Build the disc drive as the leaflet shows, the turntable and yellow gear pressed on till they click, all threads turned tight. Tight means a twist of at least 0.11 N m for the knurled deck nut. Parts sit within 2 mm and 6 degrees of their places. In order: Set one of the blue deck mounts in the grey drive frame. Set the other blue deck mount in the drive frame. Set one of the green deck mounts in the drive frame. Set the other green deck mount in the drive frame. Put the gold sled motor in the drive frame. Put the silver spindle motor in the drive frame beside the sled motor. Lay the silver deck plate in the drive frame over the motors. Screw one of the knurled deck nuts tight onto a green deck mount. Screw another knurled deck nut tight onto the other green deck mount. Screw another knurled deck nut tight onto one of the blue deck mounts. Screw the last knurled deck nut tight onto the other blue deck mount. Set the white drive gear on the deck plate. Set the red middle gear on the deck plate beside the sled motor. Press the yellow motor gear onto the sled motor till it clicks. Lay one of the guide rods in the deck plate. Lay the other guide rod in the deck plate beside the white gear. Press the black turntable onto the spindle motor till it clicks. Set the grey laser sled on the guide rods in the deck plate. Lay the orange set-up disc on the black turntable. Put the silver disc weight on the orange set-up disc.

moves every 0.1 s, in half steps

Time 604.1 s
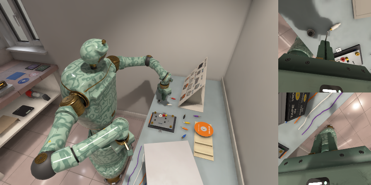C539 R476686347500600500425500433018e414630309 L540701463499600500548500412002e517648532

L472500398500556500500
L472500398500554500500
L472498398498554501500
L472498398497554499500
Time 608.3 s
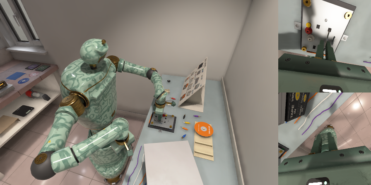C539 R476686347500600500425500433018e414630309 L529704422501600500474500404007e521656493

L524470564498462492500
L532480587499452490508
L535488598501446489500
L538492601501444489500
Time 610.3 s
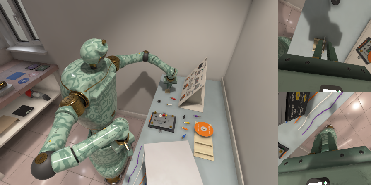C539 R476686347500600500425500433018e414630309 L560706513503593537599501490015e510643546

hold
L499500498
L499502498
L500516500
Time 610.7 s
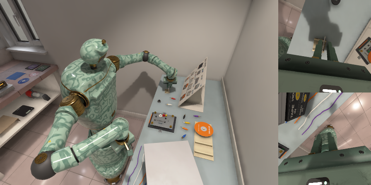C539 R476686347500600500425500433018e414630309 L560706513503593537599501490015e510643546

L500532500
L500536500
L500528500
L500514500
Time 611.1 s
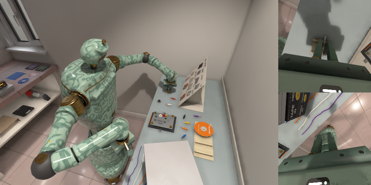C539 R476686347500600500425500433018e414630309 L560713513503593537599501490015e510646545

hold
hold
L498498501500500500485
hold
hold
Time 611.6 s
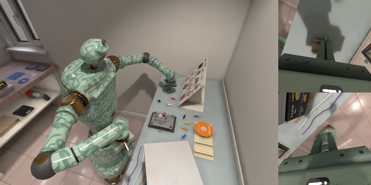C539 R476686347500600500425500433018e414630309 L560713513503593537599501489003e510646545

hold
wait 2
L500488500
L499476498500502500500
L497462490500512500500
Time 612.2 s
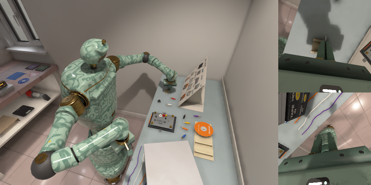C539 R476686347500600500425500433018e414630309 L560711513503593537599501489002e510645545

L493454479500526500500
L486454450500542500500
L479462419500554500500
L474474399500560500500
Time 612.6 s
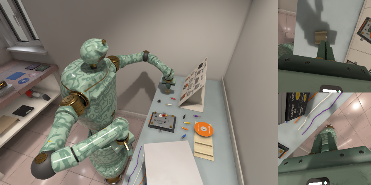C539 R476686347500600500425500433018e414630309 L558702502514593534592500461002e511642544

L471486394500560500500
L469494390500562500500
L469498390500562500500
L468500391500562500500
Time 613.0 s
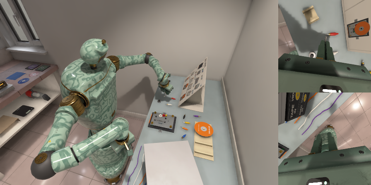C539 R476686347500600500425500433018e414630309 L551700479528593525566501425002e516644535

L467500389500562500500
L467500389498562501500
L467500389498562501500
L467500389498562501500
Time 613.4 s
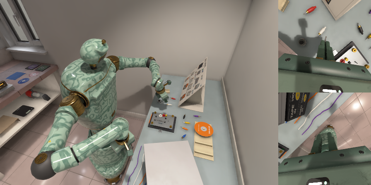C539 R476686347500600500425500433018e414630309 L545700456536593510525501403002e520648523

L466500391500560500500
L467502397500558500500
L470502407498552501500
L475506426498542501500
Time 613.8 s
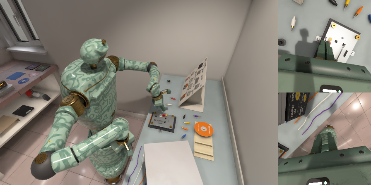C539 R476686347500600500425500433018e414630309 L538700434536593495483501401002e522653509

L481508445498532501500
L490506469500518500500
hold
L498500501
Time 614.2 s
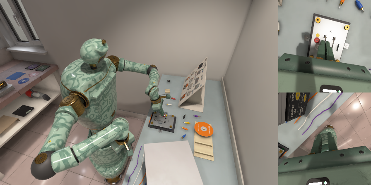C539 R476686347500600500425500433018e414630309 L535702426535593489468501405002e521655505

hold
L501500502499500498500
L503506501496500495500
L502514499495502491500
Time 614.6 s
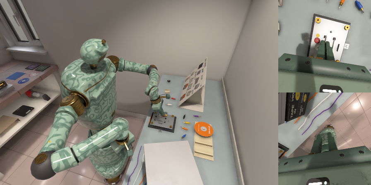C539 R476686347500600500425500433018e414630309 L535702426536592488468500405002e521656505

L500516500
L498516501
L498516501
L500514500e494518500
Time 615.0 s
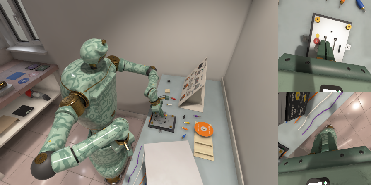C539 R476686347500600500425500433018e414630309 L535706426539591486467500405002e520659506

L500510500e496516499
L498508501e498508501
L498506501
hold
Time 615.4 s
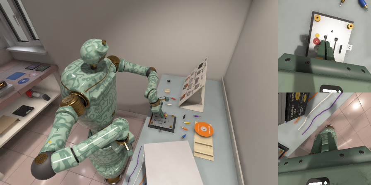C539 R476686347500600500425500433018e414630309 L535708426538591486467500405002e519661506

L499502503
L497500503
L496502501501500502500
L496502501501500504500
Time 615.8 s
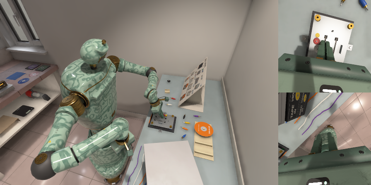C539 R476686347500600500425500433018e414630309 L535708426538591486468499405003e519661506

L496504501502500506500
L496504501502500508500
hold
hold
